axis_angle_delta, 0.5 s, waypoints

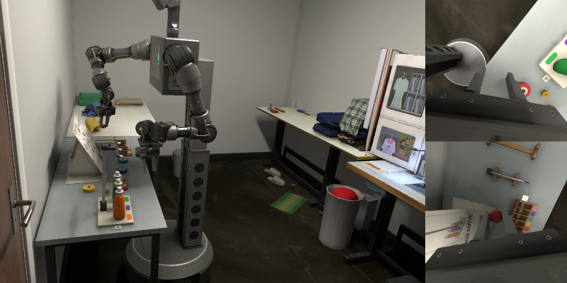R 384 -265 174, 10 -21 -97, -90 -44 0, 27. L 198 262 94, -9 19 -98, 91 41 0, 46. Base. Camera 472 1727 750, -36 -88 -31, -93 35 9

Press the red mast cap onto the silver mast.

right position: 4.0 11.6 8.8; rotation: 0.04 0.03 1.00 34.6; gripper: 1.7
left position: 0.0 0.0 0.0
base: 0.0 0.0 0.0
